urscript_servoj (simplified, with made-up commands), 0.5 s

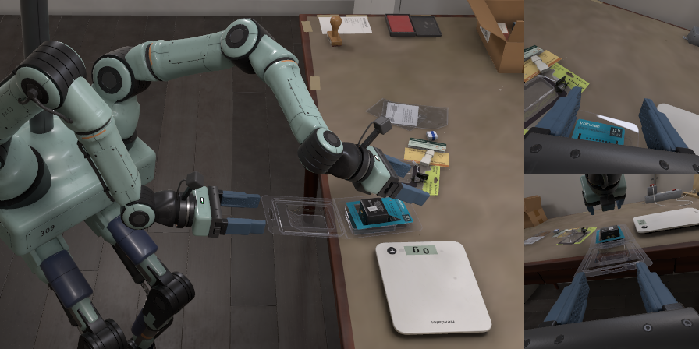R joints -40 38 -25 124 145 62 3, 384 118 48, 61 78 -18, 79 -62 0, 64. L joints 17 44 39 69 67 -76 102, 570 360 90, 45 74 -50, 85 -52 0, 78. Torso joints 165. Camera 1145 -688 1034, -53 57 -63, 72 69 2
right: servoj([-0.7056, 0.6617, -0.4293, 2.1729, 2.5246, 1.0769, 0.0548])
right: rq_move(80)
left: servoj([0.2980, 0.7724, 0.6859, 1.1993, 1.1717, -1.3234, 1.7717])
left: rq_move(44)
set_torso([0.165])

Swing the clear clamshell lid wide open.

right: servoj([-0.7079, 0.7022, -0.4049, 2.0469, 2.5059, 0.9982, 0.1124])
